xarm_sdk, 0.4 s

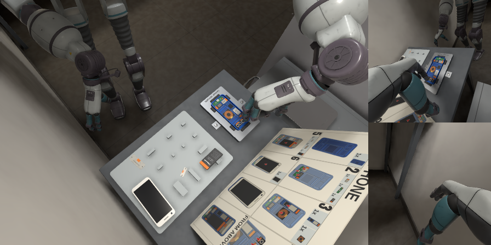R 338 -122 573, 1 1 -100, 82 -57 0, 119, tips 21 -14 152, 30 130 154, 6 130 154. L 685 378 897, 13 9 -99, 23 97 12, 53, tips 21 -7 153, 22 -108 154, 9 -54 92. Base. Camera 832 25 1482, -33 19 -93, 38 92 5
right.set_servo_cartesian([337.5, -121.6, 573.1, 180.0, -0.5, 55.4])
right.set_gripper_position(850)
right.move_thumb(21.3, -13.6, 151.9)
right.move_index(29.9, 129.6, 153.6)
right.move_middle(5.8, 130.3, 154.5)
left.set_servo_cartesian([685.4, 378.0, 896.9, 173.0, 5.8, 165.8])
left.set_gripper_position(381)
left.move_thumb(21.3, -7.3, 153.3)
left.move_index(21.8, -108.2, 154.2)
left.move_middle(8.9, -53.8, 92.2)
base.move(0.0, 0.0, 0.0)

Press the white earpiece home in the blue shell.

right.set_servo_cartesian([337.7, -121.5, 572.9, 180.0, -0.5, 55.4])
right.move_thumb(21.2, -13.5, 151.9)
right.move_index(30.0, 129.5, 153.6)
right.move_middle(5.7, 130.2, 154.5)
left.set_servo_cartesian([685.4, 378.4, 885.6, 173.0, 5.8, 165.8])
left.set_gripper_position(379)
left.move_thumb(21.8, -7.7, 152.6)
left.move_index(21.3, -108.1, 154.4)
left.move_middle(8.9, -53.8, 92.4)
base.move(0.0, -0.1, 0.0)
